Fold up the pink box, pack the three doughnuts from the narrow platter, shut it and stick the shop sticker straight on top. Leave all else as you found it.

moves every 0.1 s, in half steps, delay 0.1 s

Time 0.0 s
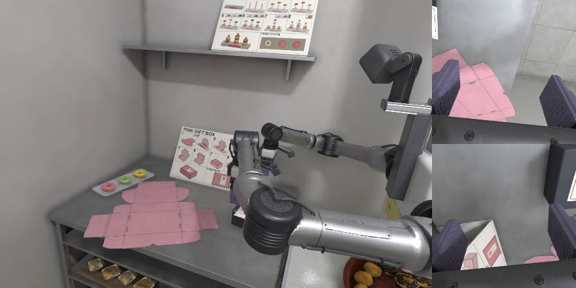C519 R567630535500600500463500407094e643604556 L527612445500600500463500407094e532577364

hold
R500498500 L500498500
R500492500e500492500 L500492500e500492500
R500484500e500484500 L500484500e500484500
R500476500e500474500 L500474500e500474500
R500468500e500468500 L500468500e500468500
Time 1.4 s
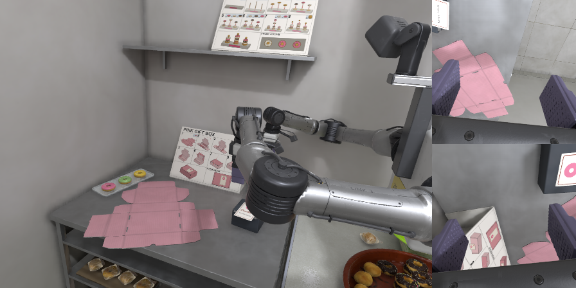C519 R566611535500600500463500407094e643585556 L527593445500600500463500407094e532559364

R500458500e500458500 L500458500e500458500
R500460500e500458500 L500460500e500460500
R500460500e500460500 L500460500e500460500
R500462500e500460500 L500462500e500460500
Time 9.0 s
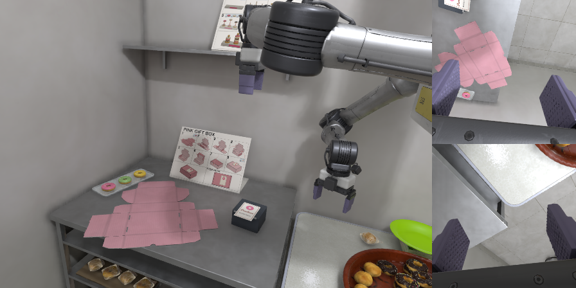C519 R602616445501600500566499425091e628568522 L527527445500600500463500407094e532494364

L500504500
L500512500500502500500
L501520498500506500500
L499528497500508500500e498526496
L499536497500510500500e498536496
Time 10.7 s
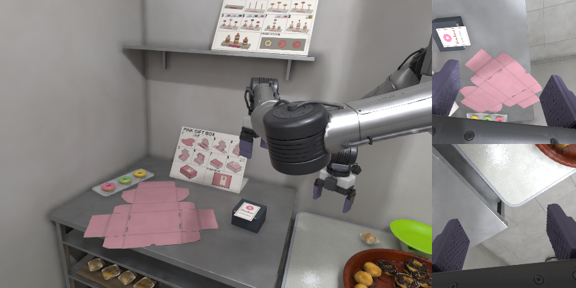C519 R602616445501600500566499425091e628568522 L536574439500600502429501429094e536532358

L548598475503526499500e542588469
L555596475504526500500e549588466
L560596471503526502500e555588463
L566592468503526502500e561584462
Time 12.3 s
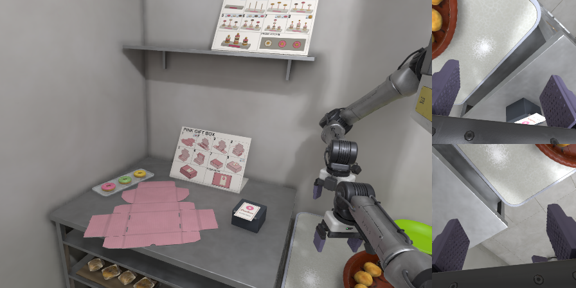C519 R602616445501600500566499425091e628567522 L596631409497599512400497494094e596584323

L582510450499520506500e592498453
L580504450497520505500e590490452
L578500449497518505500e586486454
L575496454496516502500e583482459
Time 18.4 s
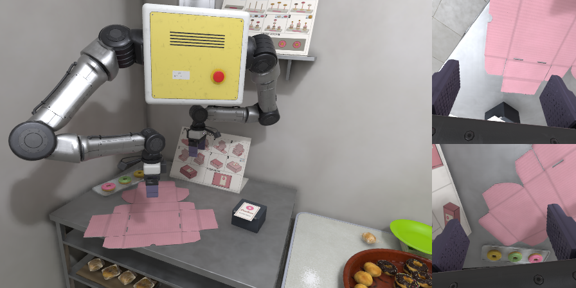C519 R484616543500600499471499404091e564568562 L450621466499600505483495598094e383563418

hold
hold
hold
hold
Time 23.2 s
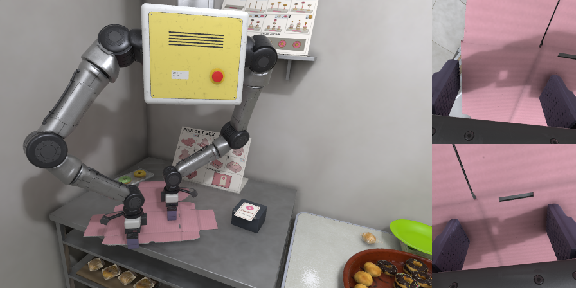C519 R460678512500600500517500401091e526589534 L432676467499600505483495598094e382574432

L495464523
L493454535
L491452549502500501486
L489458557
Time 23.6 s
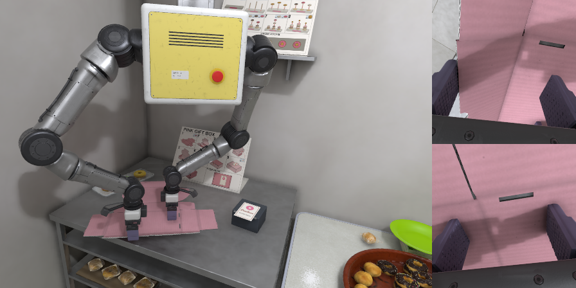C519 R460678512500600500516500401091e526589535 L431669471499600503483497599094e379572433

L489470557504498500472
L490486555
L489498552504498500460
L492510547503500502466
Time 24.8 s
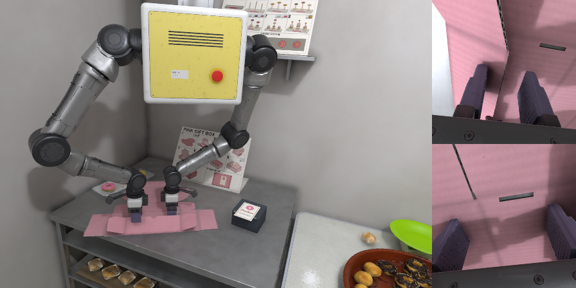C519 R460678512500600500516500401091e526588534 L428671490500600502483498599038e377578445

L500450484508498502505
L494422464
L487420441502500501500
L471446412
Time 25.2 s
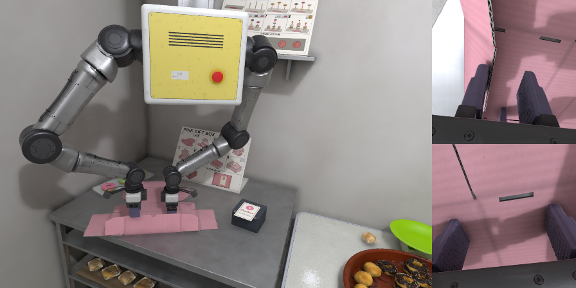C519 R460678512500600500516500401091e526589535 L427661485499600504483496598036e374573441

L462470390496500500509
L454484376
L453490378496500500505
L456520389496500500500
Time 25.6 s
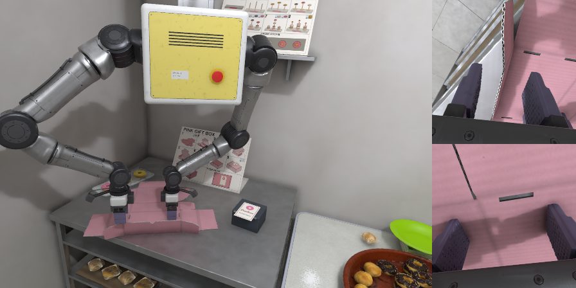C519 R460678512500600500516500401091e526589534 L419654464499600502483498598053e365560431

L460556408497500498506
L469590432
L475602452
L487570476
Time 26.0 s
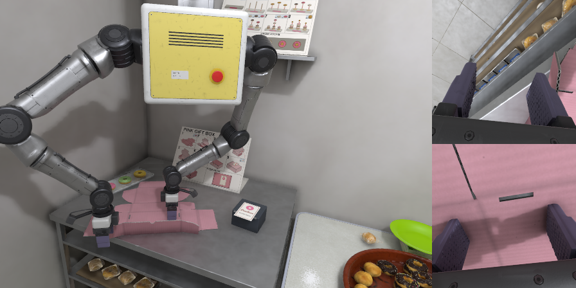C519 R460678512500600500516500401091e526589534 L411667447500600501483500598060e365555427

L495528490
hold
hold
hold
hold
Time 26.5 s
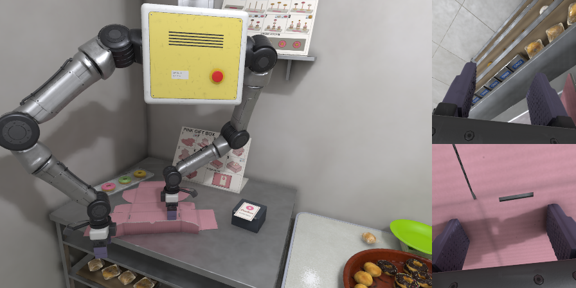C519 R460678512500600500516500401091e526589534 L410674445500600500483500598060e369559427

hold
L502500497
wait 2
L500500496
hold
L495500511
L487500537500502500500
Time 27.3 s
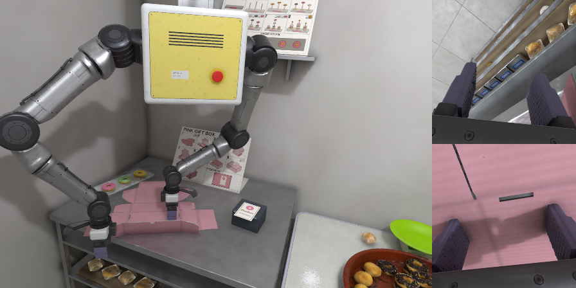C519 R460678512500600500516500401091e526589534 L411674445500600500483500598060e369559427

L478500559
L476500563
L483500562
L494500564
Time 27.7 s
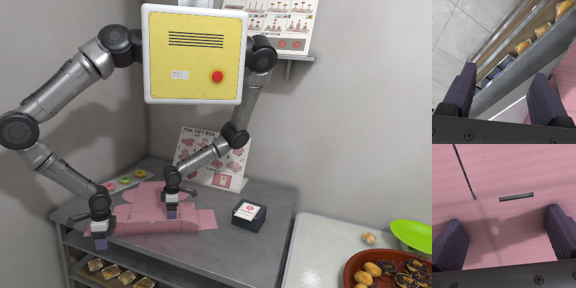C519 R460678512500600500516500401091e526589534 L406674456500600501484500599060e365561432

L512500566500500500505
L529500560
L546500547
L558500535
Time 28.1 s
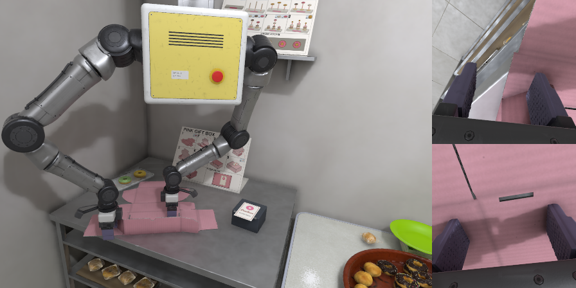C519 R460678512500600500516500401091e526589534 L409674469500600500484500599060e364564439

L562500521498500499493
L557500514
L546500505500500500475
L538500500
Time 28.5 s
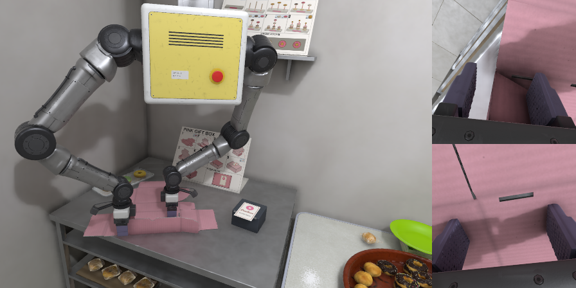C519 R460678512500600500516500401091e526589534 L421673474500600500484500599055e371571440

L528502496500500500475
L520502494
L518500494500500500480
L519500493
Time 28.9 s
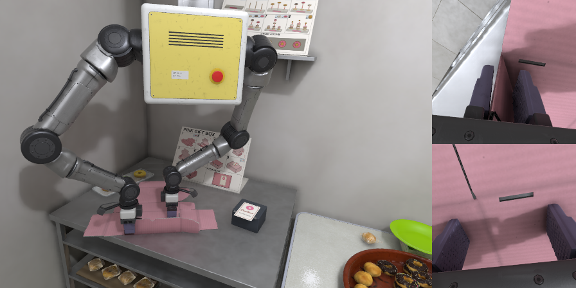C519 R460678512500600500516500401091e526589534 L426674474500600500484500599022e375573440

L515500495500500500493
L508500495
L502492497500500500515
L497478498
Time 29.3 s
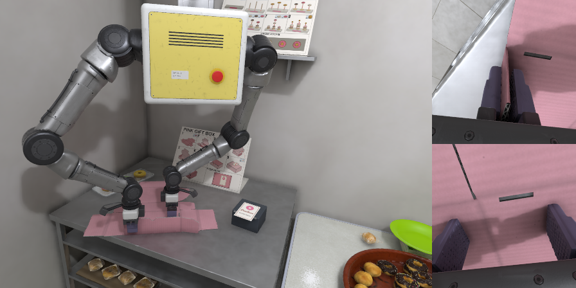C519 R460678512500600500516500401091e526589534 L428673474500600501484499599011e376574439

L493466500498500499529
L492458502
L490442505500496500536
L486418512500488500500
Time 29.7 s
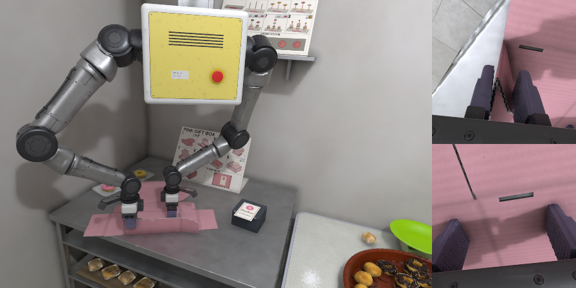C519 R460678512500600500516500401091e526589534 L427666474500600500483500599030e373571438

L478420529500470500525
L471454551500450500500
L468486567500434500514
L468500572500428500500
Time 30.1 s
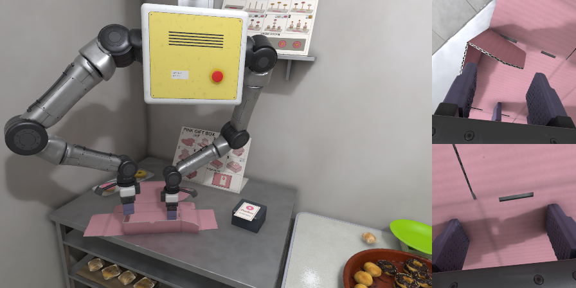C519 R460678512500600500516500401091e526589534 L422654482500600500459500591064e367566437

L468500572500428500508
L467500569500428500500
L469500570500428500507
L467502569500428500500
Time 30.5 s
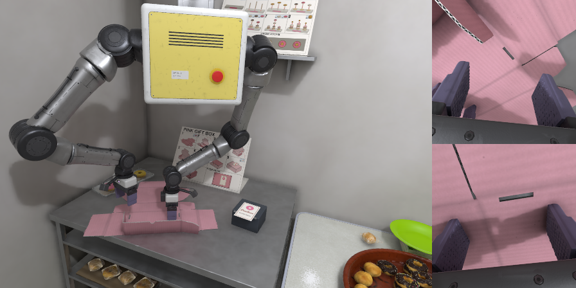C519 R460678512500600500516500401091e526589534 L415653497500600500419500559078e371569438

L468514567498430499507
L470534561499430497500
L473564552500432496506
L476598539500434493500
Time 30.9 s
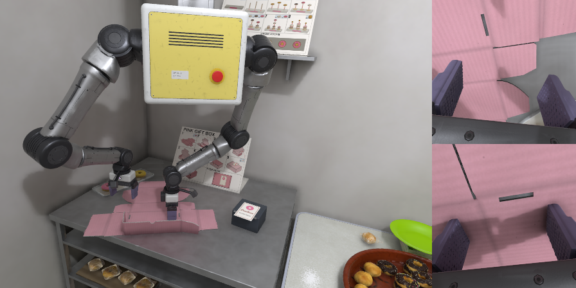C519 R460678512500600500516500401091e526589534 L408658511502600500401502512092e379577441

L484592523500450493500
L495552509
L498512499500494500500
L499500497
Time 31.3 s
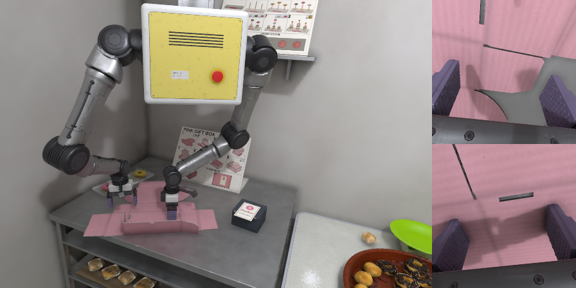C519 R460678512500600500516500401091e526589534 L406672515506600501401506484094e389584446

hold
L499512497
L501534498
L510540499
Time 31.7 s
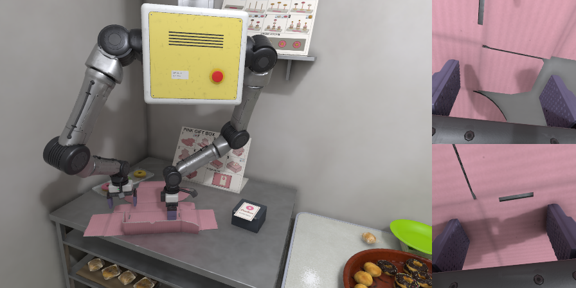C519 R460678512500600500516500401091e526589534 L405674515505600501401505484094e389584446

L519524500
L522500499
L517486499
L519474500
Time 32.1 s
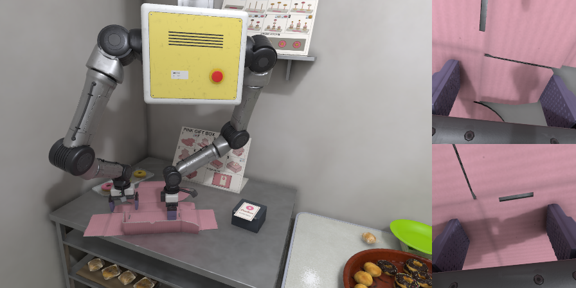C519 R460678512500600500516500401091e527589535 L407677516504600501401504484094e392586448

L522466499
L526462500
L532460501
L519476500
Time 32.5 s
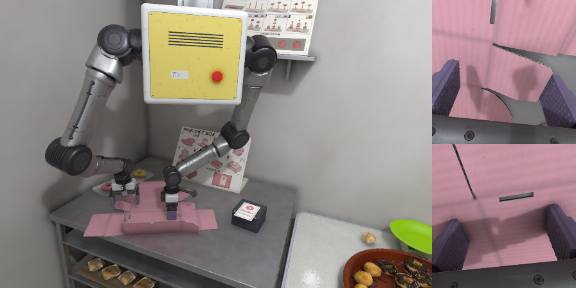C519 R460678512500600500516500401091e527589535 L408670516503600500401503484094e391585446

L490502494
L472532492
L476552493
L499548497
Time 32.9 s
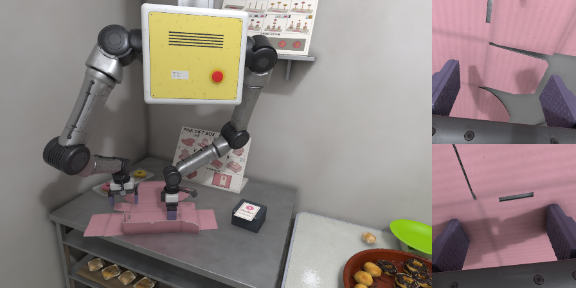C519 R460678512500600500516500401091e526589534 L406672516505600501401505484094e390584445

L517524499
L523494500
L523470500
L536458503
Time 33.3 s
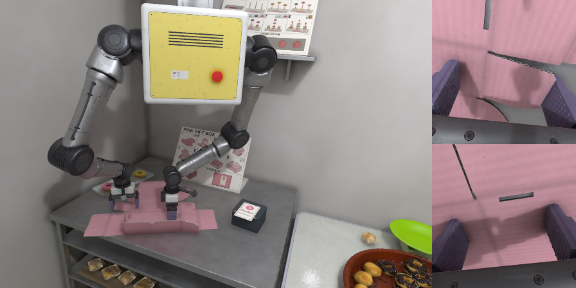C519 R460678512500600500516500401091e526589534 L407675516504600501401504484094e392586448

L547452503
L558456505502500497486
L560468506
L553480505499500497472
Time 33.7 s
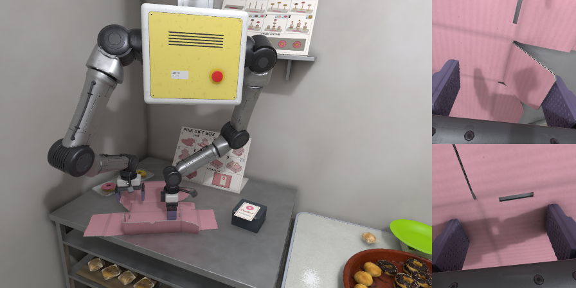C519 R460678512500600500516500401091e526589534 L416666517504600501401504484094e393585445

L546488505499500497500
L543500503499500497472
L540512503
L536526503500500500474
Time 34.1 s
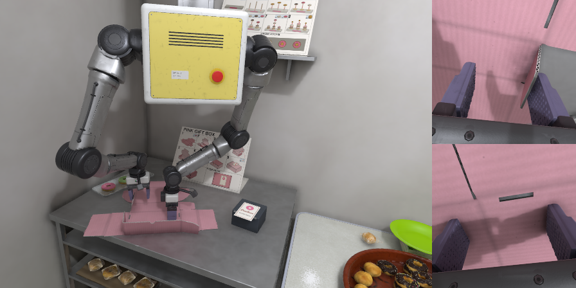C519 R460678512500600500516500401091e526589534 L426665519505600501401505484053e400588446

L529536502
L523546500
L521556501
L514548499
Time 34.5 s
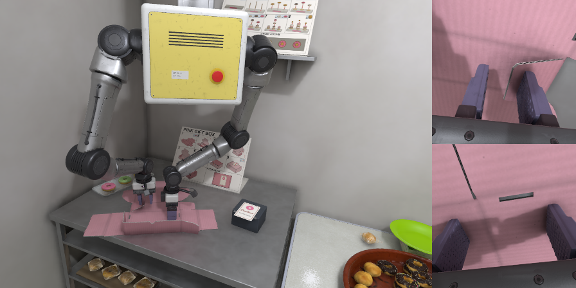C519 R460678512500600500516500401091e526589534 L430672520505600501401505484036e404590449

L508526498
R499500497500500500500 L499504497
hold
hold
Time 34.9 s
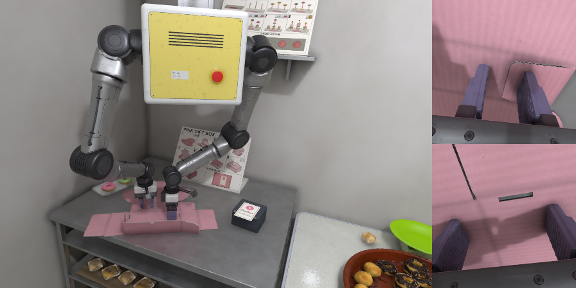C519 R460677512500600500516500401091e526589535 L431676520505600501401505484036e406591451

hold
hold
L488454497500500500503
L474408493499500502509
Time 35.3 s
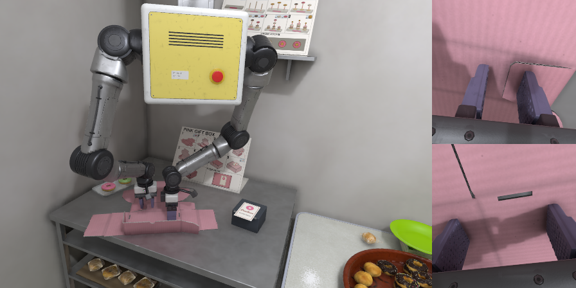C519 R460678512500600500516500401091e526589534 L431675520505600501401505484036e406591451

L451388480499500506500
L441402473498500511500
L459438479
L482476491
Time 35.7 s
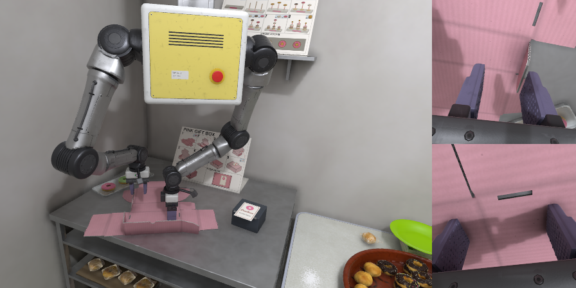C519 R460678512500600500517500401091e526589534 L422654516500600500401500484045e398586442

hold
hold
hold
hold
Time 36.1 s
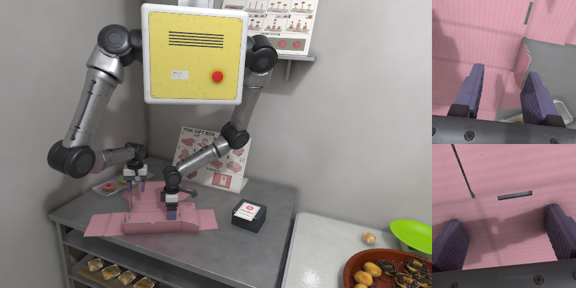C519 R460678512500600500517500401091e526589534 L421653515500600500401500484045e396584441

hold
hold
hold
L499502502
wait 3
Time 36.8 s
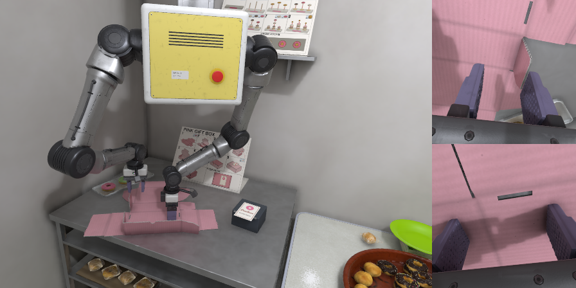C519 R460678512500600500516500401091e526589534 L421653515500600500401500484045e396585441

R503456488500500500491 L504500486500528500507
R505414473500500500478 L506500471500556500514
R510400457 L507500462500570500500
R516416439500500500473e522498506 L508500460500570500522
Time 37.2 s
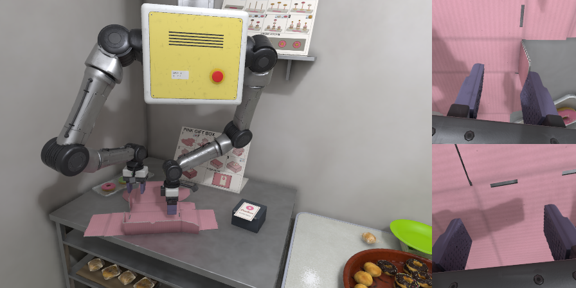C519 R461667508499600500517500401081e530588537 L422653512500600500400500509045e391583441

R531432418e522506490 L510500461500570500500
R547448404499500497485e528514473 L508502460500570500522
R565470394e538520457 L508502460498570499500
R572488389500500500500e540520450 L508500460498570499511
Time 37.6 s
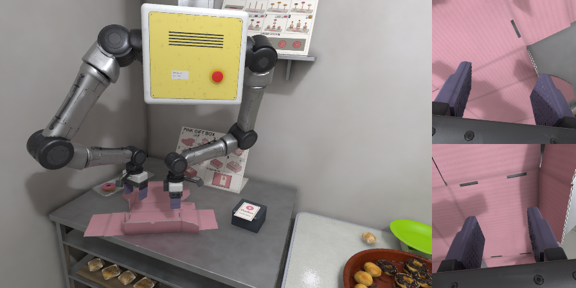C519 R468654492500600500516500401052e535589535 L424653504500600500417500555074e380578442

R577498390 L509500463500570500500
R576506394 L510500461500570500509
R572532406 L510504461500570500500
R565562420500500500508e526510446 L509516463498566499500
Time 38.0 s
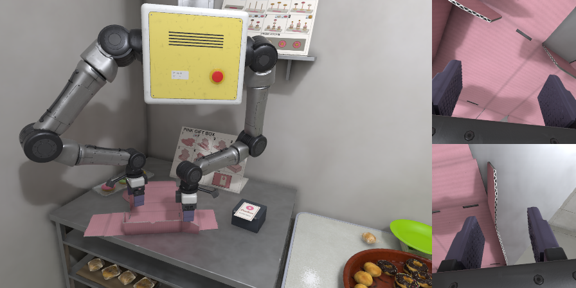C519 R484654470499600500516500401052e544593524 L425653496500600500454500589090e372574445

R550594444e510508452 L508556475500548500500
R537604466e509508451 L509596485500530500500
R522574483498500499500e509506463 L511610493
R510528495 L508598495
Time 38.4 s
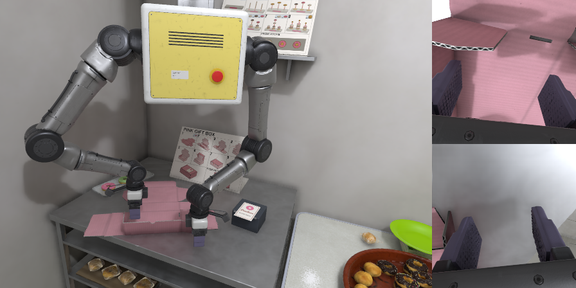C519 R494672460500600500516500401060e548595513 L427667491499600500483500599090e372575448

L501570498
L499544495500500500500
L499518495
L499518495
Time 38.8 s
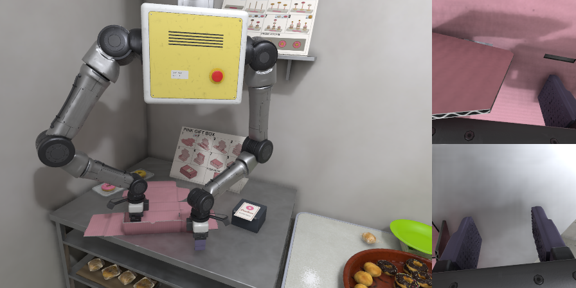C519 R494674460500600500516500401060e549595511 L428678491500600500483500599090e378580451

hold
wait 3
R504498498
hold
hold
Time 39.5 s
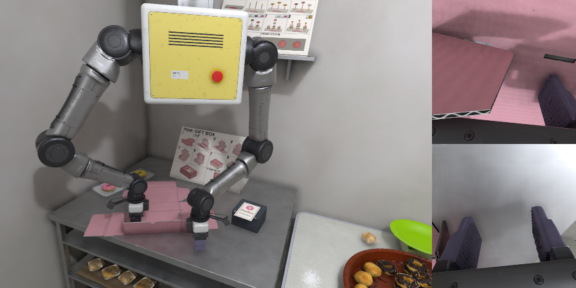C519 R494674460500600500516500401060e549595511 L428678491500600500483500599090e378580451

hold
R500500526
R501500552
R501500571
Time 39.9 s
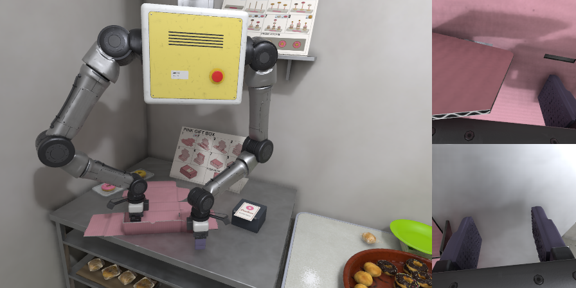C519 R494674462500600500516500401060e549595512 L428678491500600500483500599090e378581451

R502498567500502500500
R489500564e498490546
R475500560500500500505
R456500548
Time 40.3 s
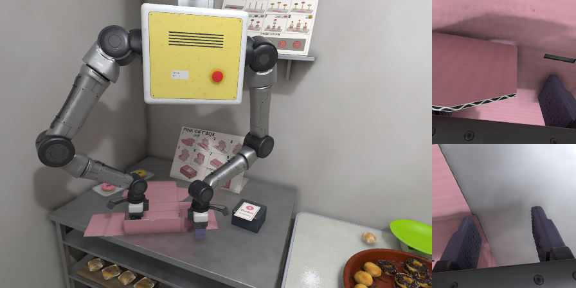C519 R492674476500600500516500401060e551593521 L428678491500600500483500599090e378580451

R448500536
R439500519
R436498508501500498487
R443498498
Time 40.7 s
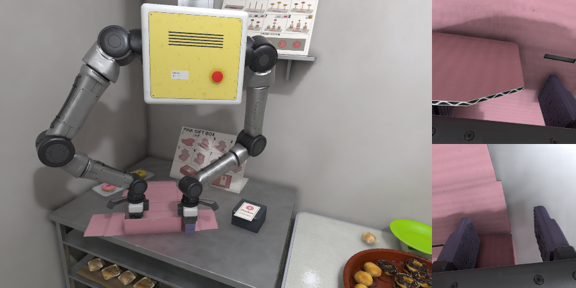C519 R481674483500600500516500401065e544593525 L428678491500600500483500599090e378580451

R452498494500500500474
R467500492e466500494
R475500492500500500469
R482500491
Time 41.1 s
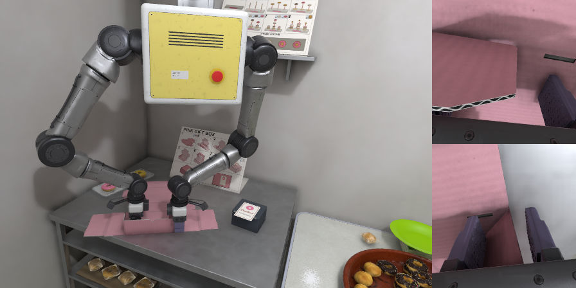C519 R472673482500600500516500401043e535594523 L428678491500600500483500599090e378580451

R485500491500500500474
R487500490
R489500491
R493500493500500500497
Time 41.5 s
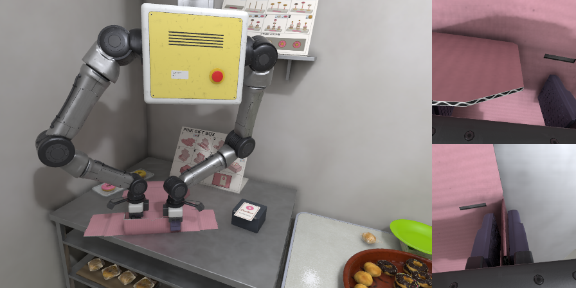C519 R468674480500600500516500401013e531594520 L428678491500600500483500599090e378580451

R498496496500500500513
R503484499
R506470501499500502529
R507460504
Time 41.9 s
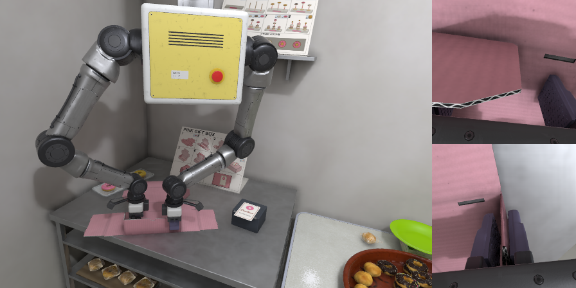C519 R468672480500600500516500401018e531594520 L428678491500600500483500599090e378580451

R509454508498502499529
R511430513498508499500e522492532
R513412524500518500519e532492536
R515434549500540500500e543494526
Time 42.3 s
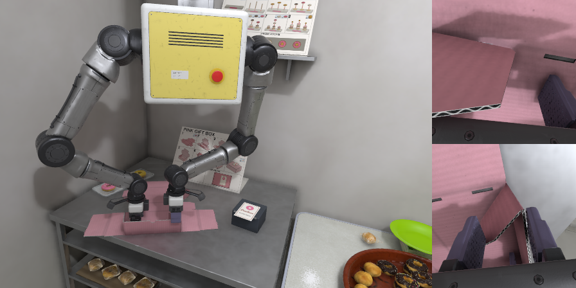C519 R469659482500600499512500401054e535593525 L428678491500600500483500599090e378580451

R515472568501560498508e549496511
R513498578501570498500e548496501
R511502577500572500507e546498498
R513502578500572500500e543498496
